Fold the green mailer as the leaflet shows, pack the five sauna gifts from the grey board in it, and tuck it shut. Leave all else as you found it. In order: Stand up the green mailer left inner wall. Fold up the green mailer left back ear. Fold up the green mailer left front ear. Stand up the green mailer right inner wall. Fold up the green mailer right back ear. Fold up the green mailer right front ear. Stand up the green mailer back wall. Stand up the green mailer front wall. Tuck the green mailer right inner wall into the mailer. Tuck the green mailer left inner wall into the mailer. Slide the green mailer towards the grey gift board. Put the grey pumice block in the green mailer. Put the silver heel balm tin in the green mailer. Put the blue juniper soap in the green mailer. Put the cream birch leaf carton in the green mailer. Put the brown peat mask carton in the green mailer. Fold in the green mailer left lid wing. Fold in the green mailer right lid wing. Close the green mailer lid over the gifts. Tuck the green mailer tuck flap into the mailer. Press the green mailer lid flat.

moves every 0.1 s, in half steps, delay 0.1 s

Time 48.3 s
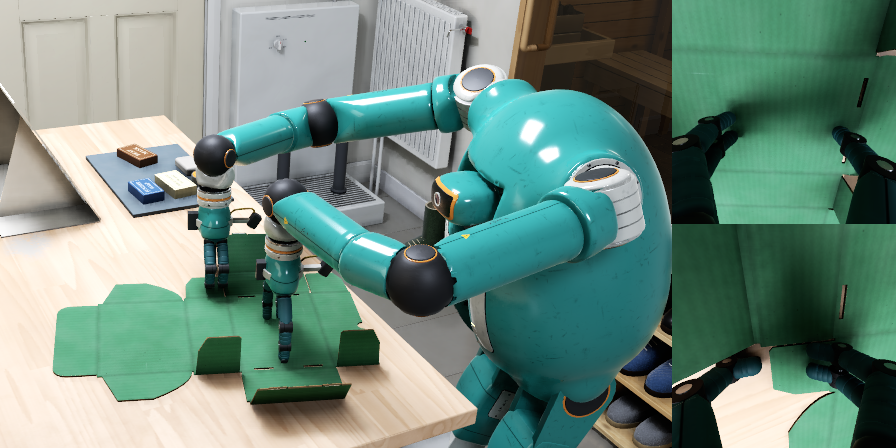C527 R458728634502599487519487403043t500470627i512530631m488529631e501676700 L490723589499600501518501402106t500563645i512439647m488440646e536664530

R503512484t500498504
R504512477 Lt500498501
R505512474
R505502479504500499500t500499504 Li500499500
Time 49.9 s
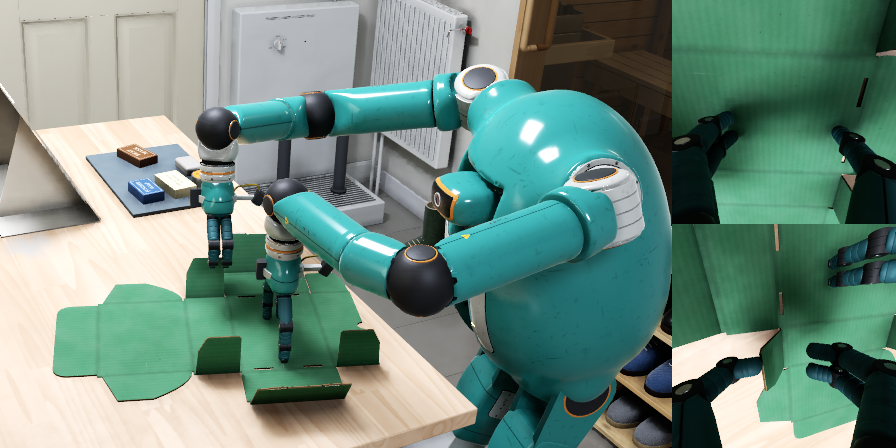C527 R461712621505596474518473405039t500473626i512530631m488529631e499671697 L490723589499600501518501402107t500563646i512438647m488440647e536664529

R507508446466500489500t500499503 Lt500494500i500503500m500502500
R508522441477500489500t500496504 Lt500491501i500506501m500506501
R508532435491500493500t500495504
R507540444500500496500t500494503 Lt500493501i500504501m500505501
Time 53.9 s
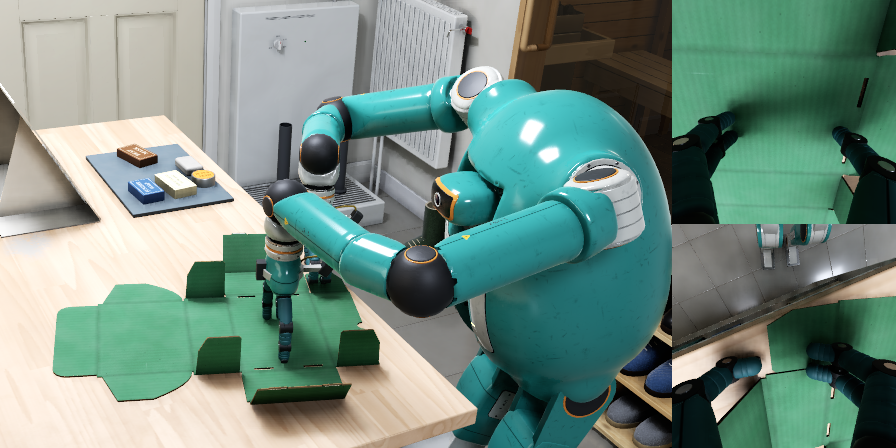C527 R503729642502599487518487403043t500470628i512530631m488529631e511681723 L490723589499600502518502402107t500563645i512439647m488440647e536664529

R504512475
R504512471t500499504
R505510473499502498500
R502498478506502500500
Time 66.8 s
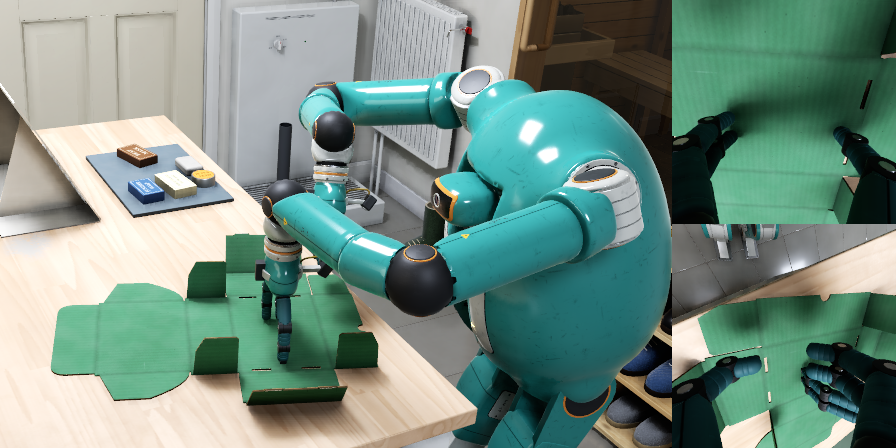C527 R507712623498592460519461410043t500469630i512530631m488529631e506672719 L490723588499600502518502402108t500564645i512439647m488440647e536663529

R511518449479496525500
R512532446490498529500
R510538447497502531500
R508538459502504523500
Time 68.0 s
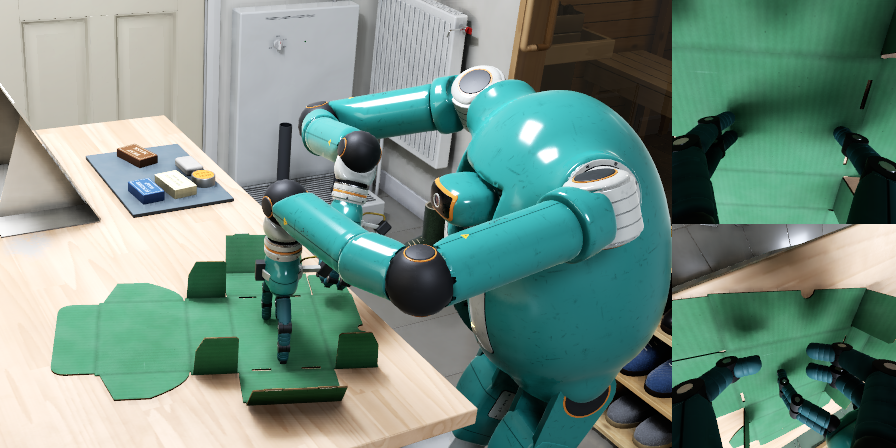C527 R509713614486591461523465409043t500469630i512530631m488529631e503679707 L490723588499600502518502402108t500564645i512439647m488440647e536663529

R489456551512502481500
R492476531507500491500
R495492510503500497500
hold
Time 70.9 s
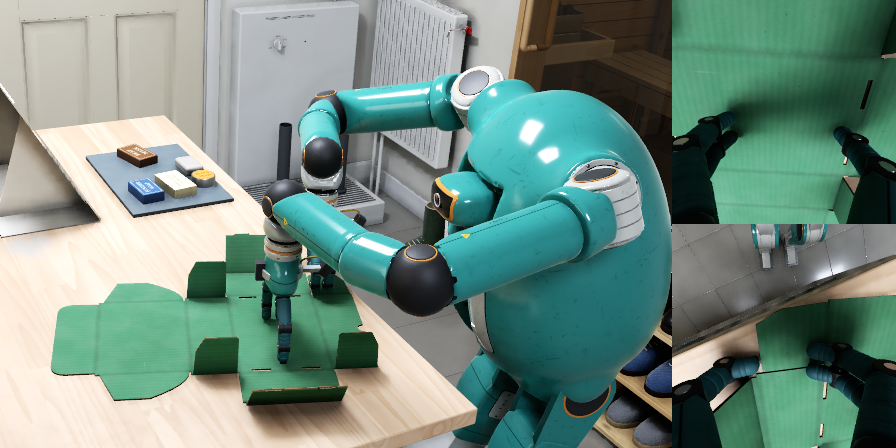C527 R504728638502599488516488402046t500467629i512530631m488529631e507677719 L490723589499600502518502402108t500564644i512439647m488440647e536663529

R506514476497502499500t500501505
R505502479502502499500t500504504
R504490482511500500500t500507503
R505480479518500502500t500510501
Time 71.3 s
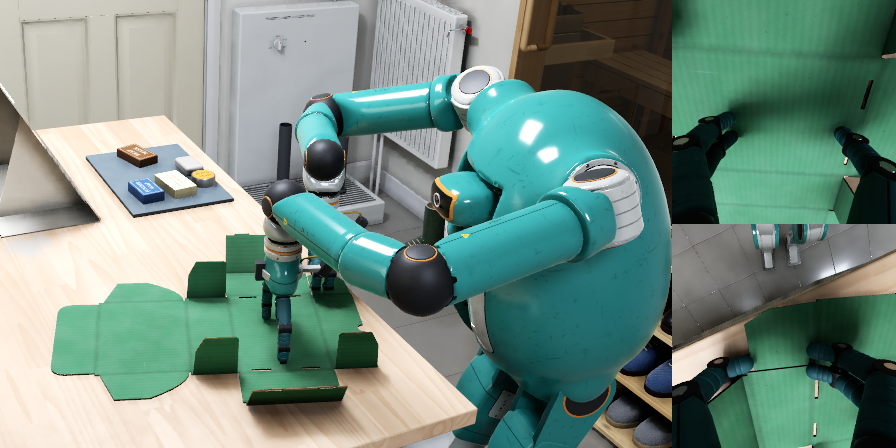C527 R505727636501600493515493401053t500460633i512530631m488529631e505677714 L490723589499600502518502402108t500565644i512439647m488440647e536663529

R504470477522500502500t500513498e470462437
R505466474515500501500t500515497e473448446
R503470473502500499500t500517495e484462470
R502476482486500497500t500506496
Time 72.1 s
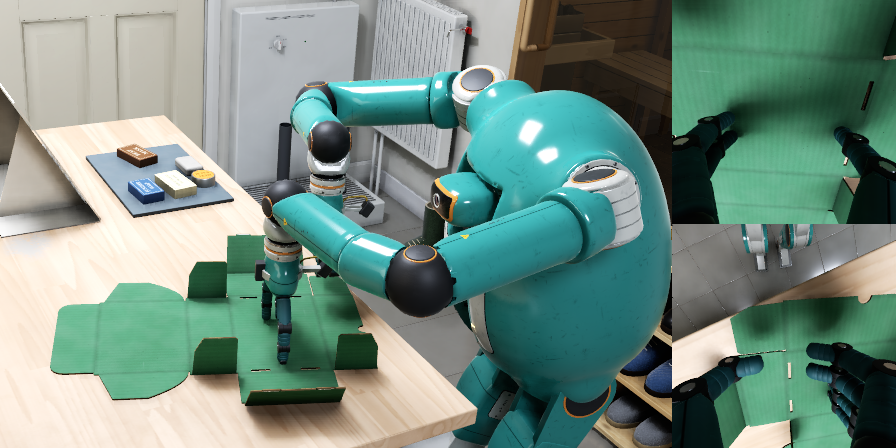C527 R506716628502599485515485402042t500470630i512530631m488529631e501669709 L490723588499600502517502402109t500565644i512439647m488440647e536663529

R501480480465498503500
R504484475465498509500
R506492470467498515500
R508504459474498521500
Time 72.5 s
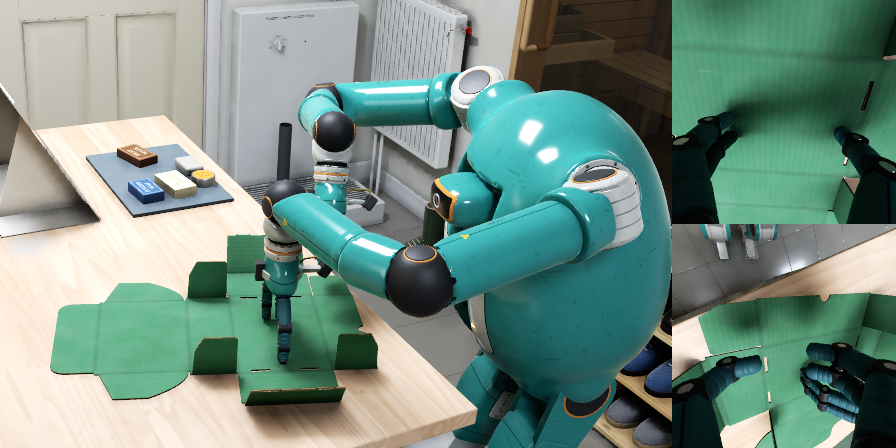C527 R507712624499593463517463409043t500469630i512530631m488529631e505673719 L490723588499600502518502402109t500565644i512439647m488440647e536663529

R509518450479498525500
R511532445490498529500
R510538447497502531500
R508538459502504523500
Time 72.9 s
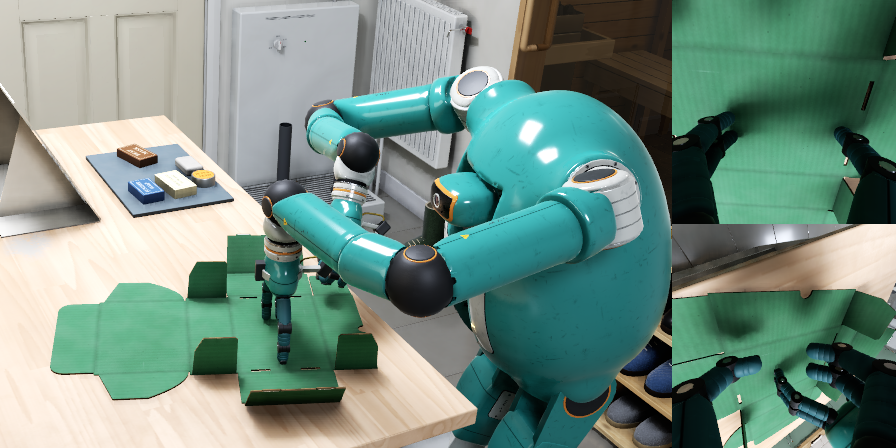C527 R509715613484585449527454415043t500469630i512530631m488529631e506681715 L490723588499600502518502402109t500565644i512439647m488440647e536663529

R505538473507504512500
R500534483507504508500
R497522493507502502500
R493488511508502488500
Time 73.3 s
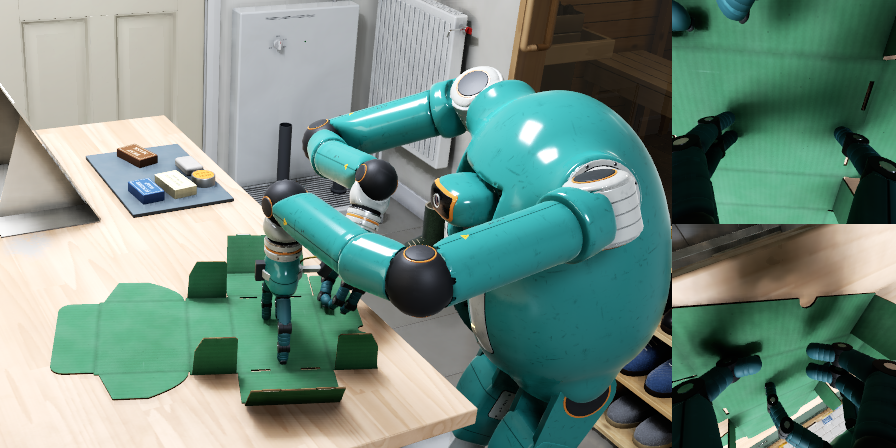C527 R510724606472584453530461413043t500469630i512530631m488529631e506687704 L490723588499600502518502402109t500565644i512439647m488440647e536663529

R491454527511502477500
R487432545513502472500
R485428557516502468500
R488438558516502475500
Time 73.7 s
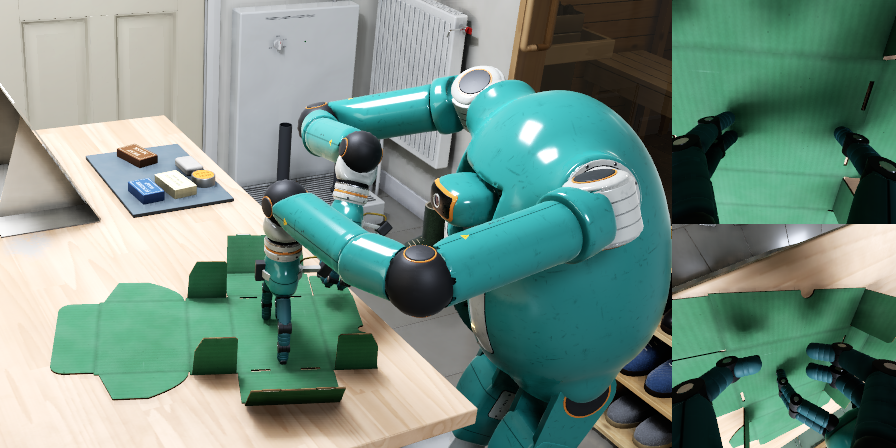C527 R509713614485591461522465409043t500469630i512530631m488529631e503679706 L490723588499600502518502402109t500565644i512439647m488440647e536663529

R489454549513500482500
R492476529507500491500
R495494510
hold
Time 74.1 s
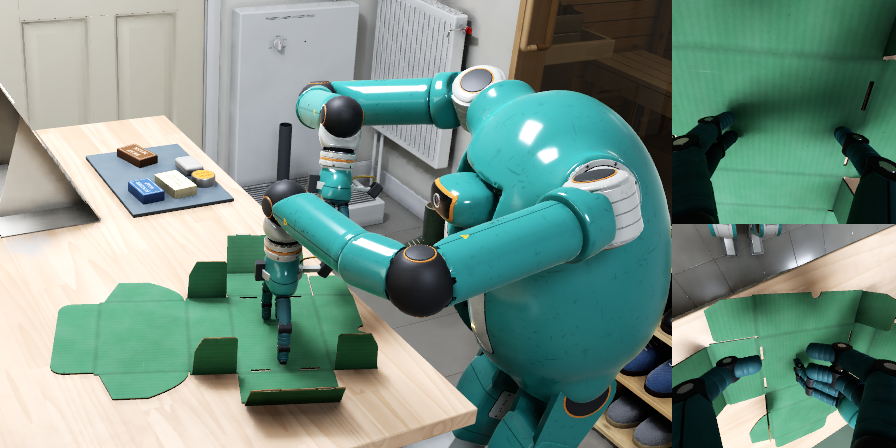C527 R507704622495595468518469407043t500469630i512530631m488529631e502670712 L490723588499600502518502402109t500565644i512439647m488440647e536663529

hold
R493504526507500495500
R489508555512500491500
R485514574515502488500
R486524576517502489500
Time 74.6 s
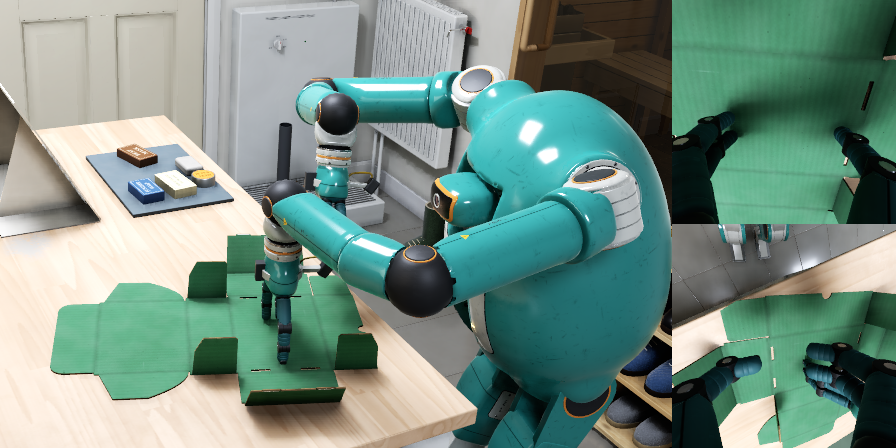C527 R506705628498596472517473405043t500469630i512530631m488529631e503669717 L490723588499600502518502402109t500565644i512439647m488440647e536663529

R489540551514500493500
R495556521509500496500
R498564505506500500500
R498566501507500502500
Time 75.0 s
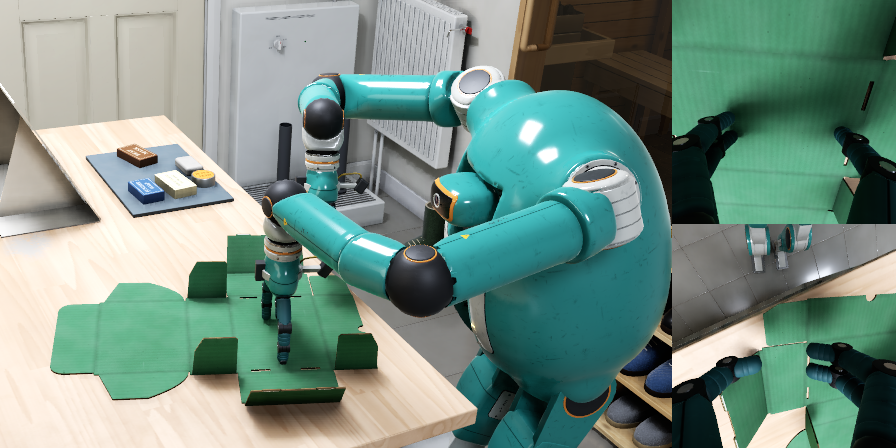C527 R505712640503598481515481403043t500469630i512530631m488529631e507670724 L490723588499600502518502402109t500565644i512439647m488440647e536663529

R497558499507500502500
R497550499
R499540498
R500530500
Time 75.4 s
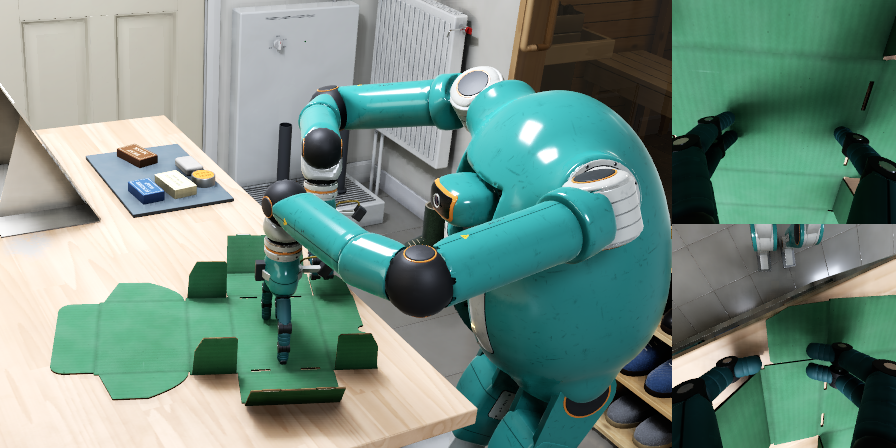C527 R504726640503599486515486402043t500469630i512530631m488529631e508676722 L490723588499600502518502402109t500565644i512439647m488440647e536663529

R497516499500500500500
hold
Rt500498503
hold
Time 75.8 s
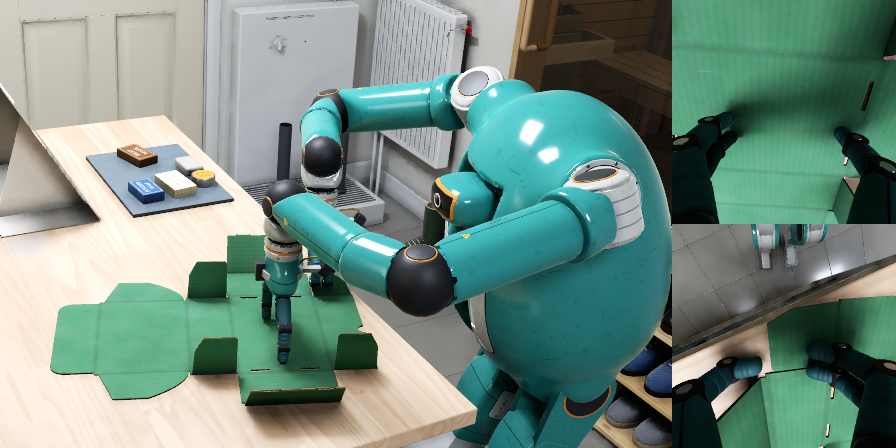C527 R504729640502599487515487402042t500471627i512530631m488529631e508677722 L490723588499600502518502402109t500565644i512439647m488440647e536663529

Rt500497504
R506510493500500500500t500497505
R512508491502500499500
R515508488t500497505
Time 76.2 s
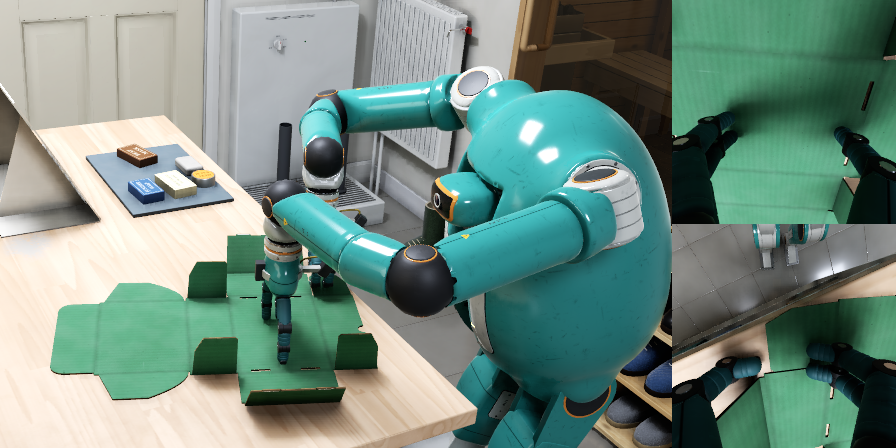C527 R505729640501599489515489402043t500469628i512530631m488529631e508677721 L490723588499600502518502402109t500565644i512439647m488440647e536663529

R511510485499500498500
R508510482t500498504
R506512481
hold
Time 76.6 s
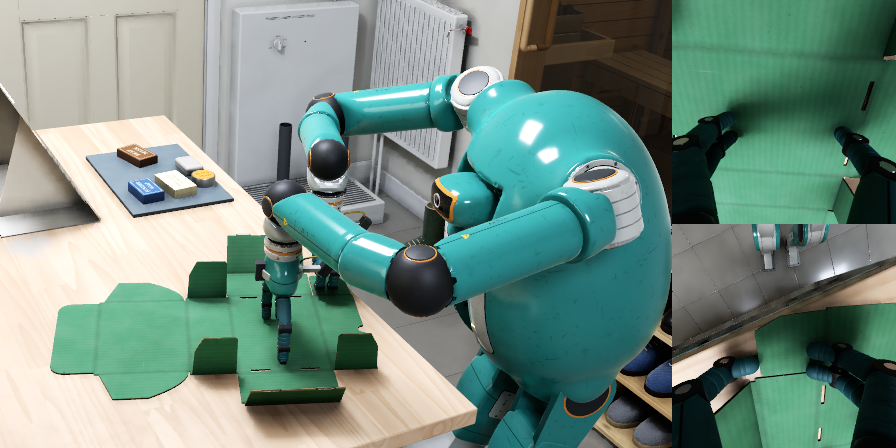C527 R507728637501600491516491402046t500467630i512530631m488529631e506678717 L490723588499600502518502402109t500565644i512439647m488440647e536663529

R501512491t500502503
Rt500503503
Rt500504503
R502512493t500505503
R502504493499500498500t500506502
R501498491504500499500
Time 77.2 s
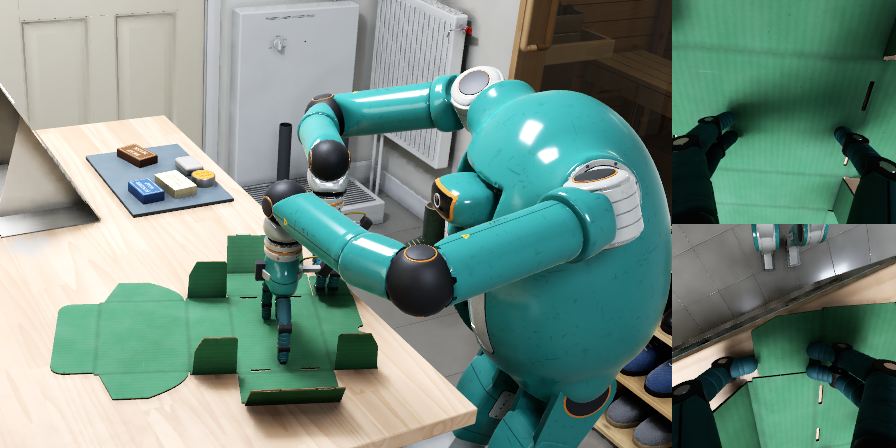C527 R507728637501600491515491402047t500465630i512530631m488529631e506678716 L490723588499600502518502402109t500565644i512439647m488440647e536663529

R502490489506498500500t500507501
R502484489507498502500t500508499
R501480487513500501500t500509497
R503480484518500502500t500510496e477472451
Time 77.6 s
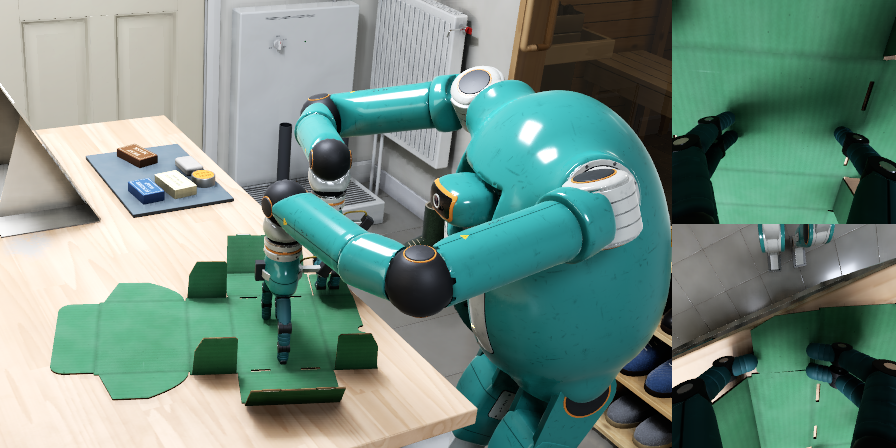C527 R507726636500600497516497401048t500464634i512530631m488529631e504676712 L490723588499600502518502402109t500565644i512439647m488440647e536663529

R501486487511500502500t500511495e485474465
Rt500511494
Rt500512494
R501502491t500512494
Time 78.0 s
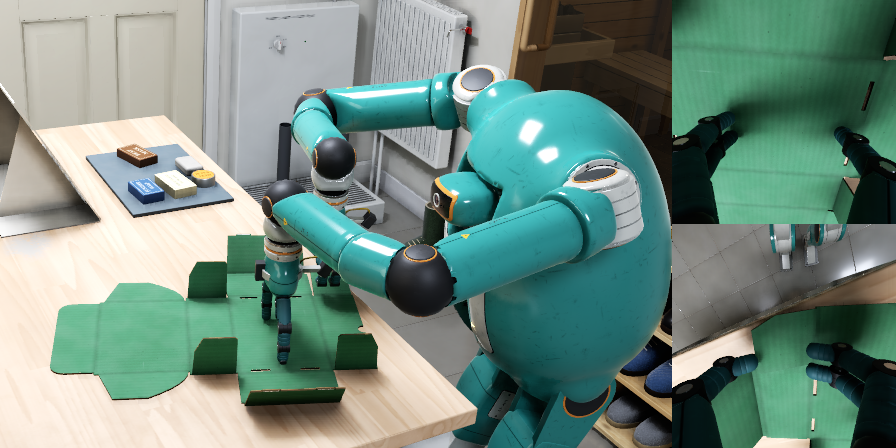C527 R507723636499600506515506401047t500465633i512530631m488529631e501672705 L490723588499600502517502402109t500565644i512439647m488440647e536663529

Rt500512494
R501500487t500512493
R501490480500500500500e491480482
R501480480502500499500t500504498e485462478
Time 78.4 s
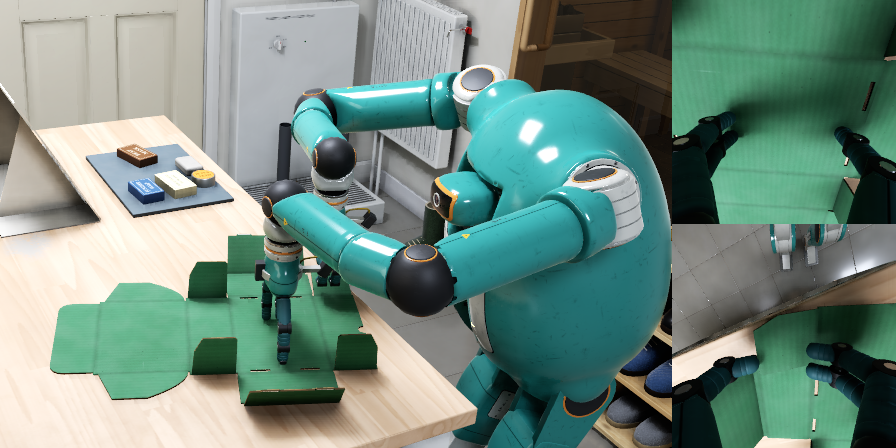C527 R507723635499600506515506401041t500471629i512530631m488529631e501672705 L490723588499600502517502402109t500565644i512439647m488440647e536663529

R501476485488500496500t500495503e496474508
R500480489473500495500t500492504
R501480491464500494500
R500482489464500494500
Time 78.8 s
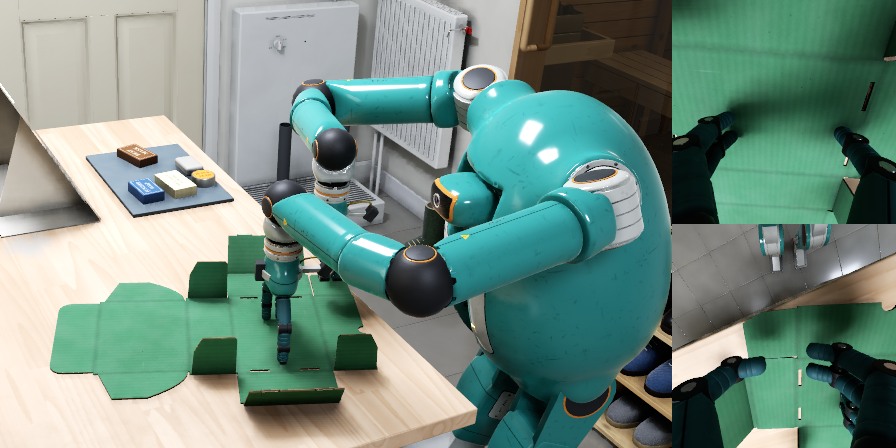C527 R508719631500600500515500401038t500474627i512530631m488529631e500667707 L490723588499600502517502402109t500565644i512439647m488439647e536663529

R500480483465500498500
R501480480467500502500
R500488487479500501500
R499496496
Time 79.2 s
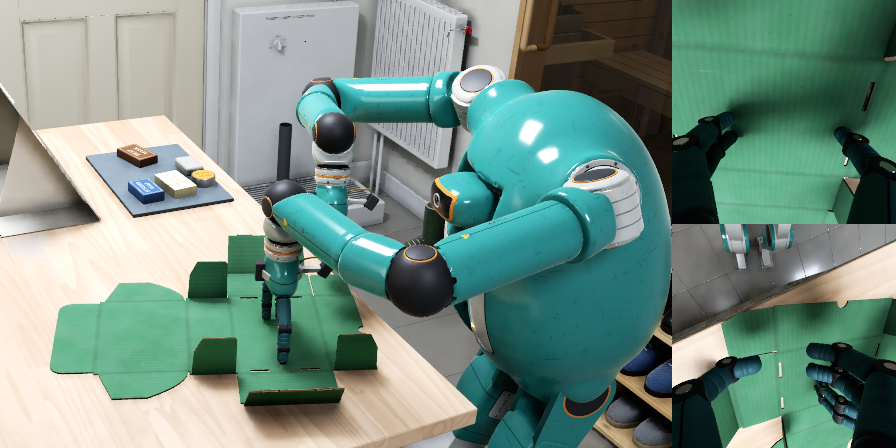C527 R509713627502595470515470406043t500469629i512530631m488529631e504670718 L490723588499600502517502402109t500565644i512439647m488440647e536663529

hold
hold
R496516529506500498500
R493530556511502496500
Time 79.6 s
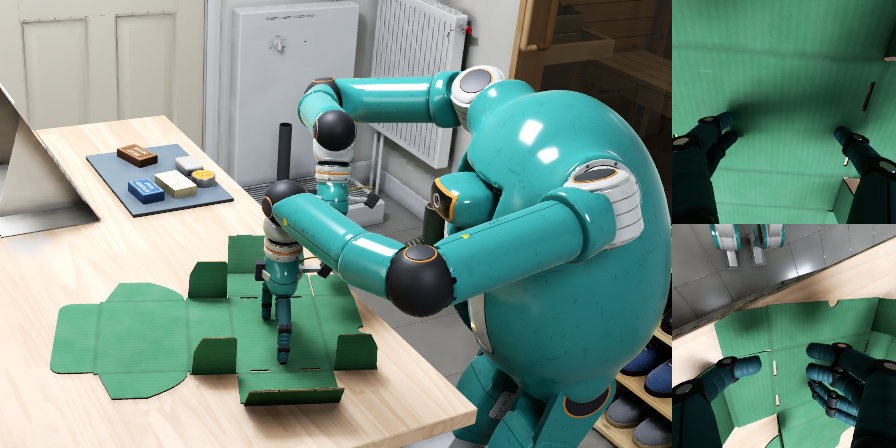C527 R509713626502595468516468407043t500469629i512530631m488529631e505670719 L490723588499600502517502402109t500565644i512439647m488440647e536663529

R493546560514502497500
R494556547515502499500
R495554526512502498500
R496544508506500500500
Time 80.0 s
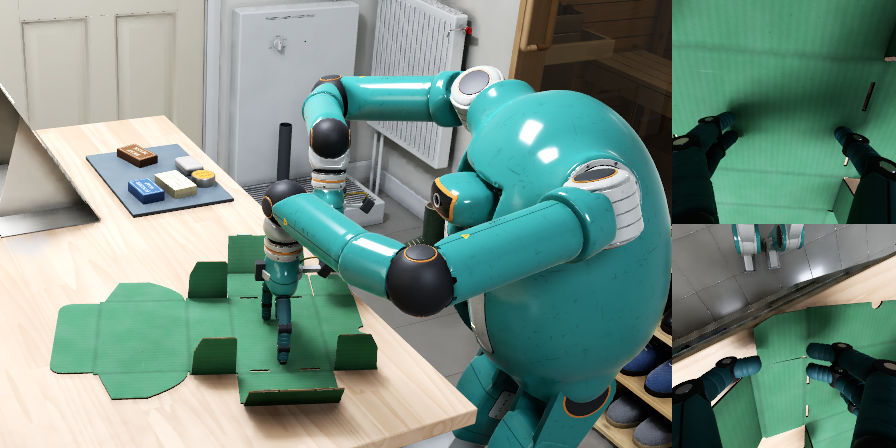C527 R508722638503597477514476404043t500469629i512530631m488529631e509671726 L490723588499600502517502402109t500565644i512439647m488440647e536663529

R498524501
R497508499
hold
hold
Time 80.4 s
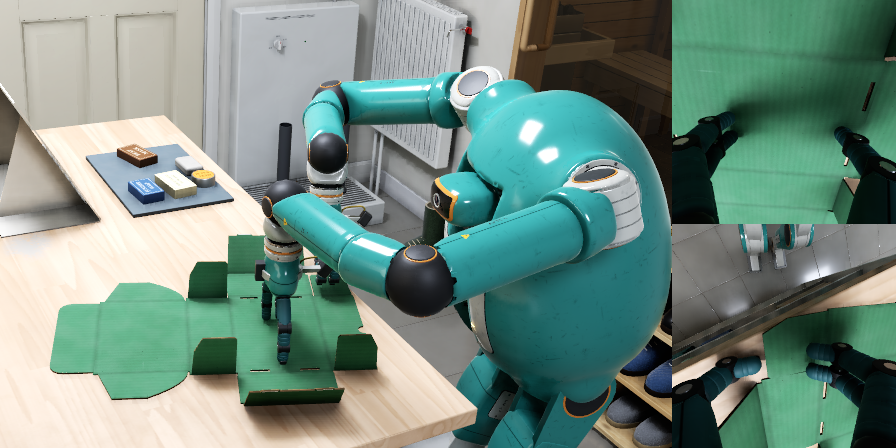C527 R507727639503598479514479403043t500469629i512530631m488529631e509674725 L490723588499600502517502402109t500565644i512439647m488440647e536663529

R501502491
R501500485
R501492485
R500482489
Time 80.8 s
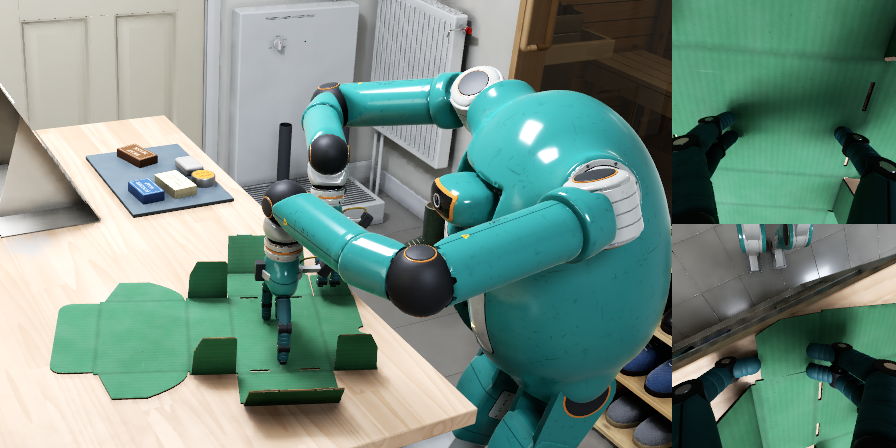C527 R508727637503598479514479403044t500469629i512530631m488529631e509674724 L490723588499600502517502402109t500565644i512439647m488440647e536663529

R500474487497502499500t500502500
R501474485495500498500t500503500
R500474483493500498500t500504500
R500478483491500499500t500506499
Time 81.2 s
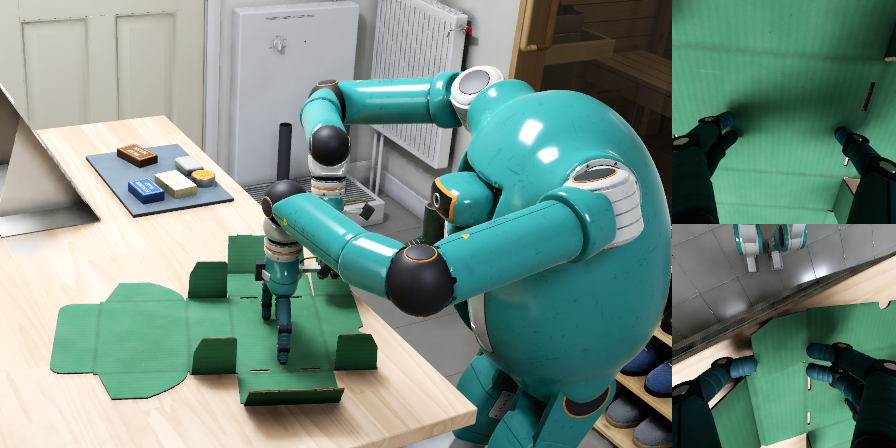C527 R508722635503597478513478403048t500465630i512530631m488529631e507673722 L490723588499600502517502402109t500565644i512439647m488440647e536663529

R501486485t500507499
Rt500508499
Rt500508499
Rt500509499
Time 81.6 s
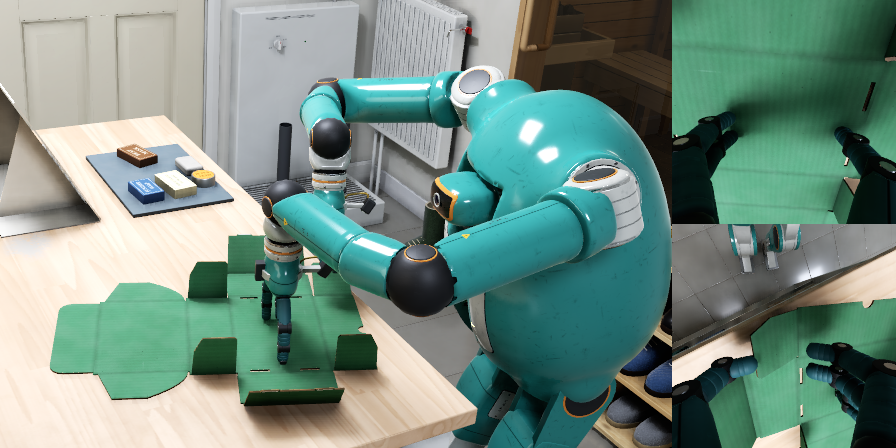C527 R508719634503597475513475404047t500465630i512530631m488529631e507671722 L490723588499600502517502402109t500565644i512439647m488440647e536663529

Rt500509499
Rt500509499
Rt500509499
hold
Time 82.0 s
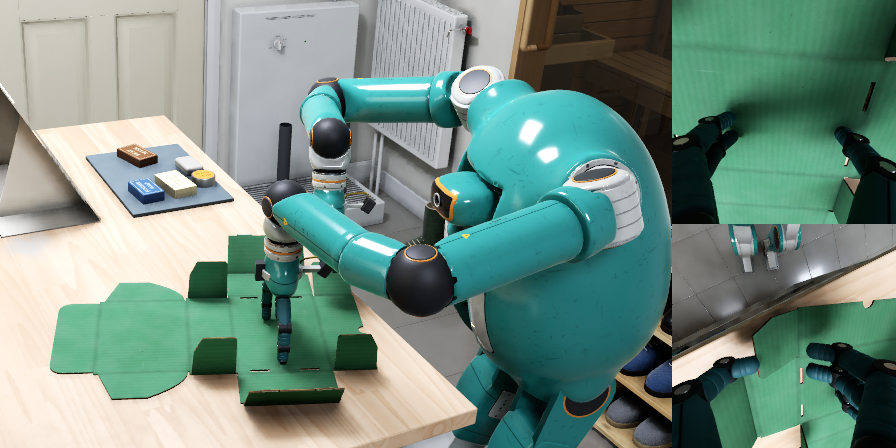C527 R508719634503597476513475404045t500467629i512530631m488529631e507671722 L490723588499600502517502402109t500565644i512439647m488440647e536663529

Rt500509500
hold
hold
R501498485491500499500
R500492478484500497500t500508500
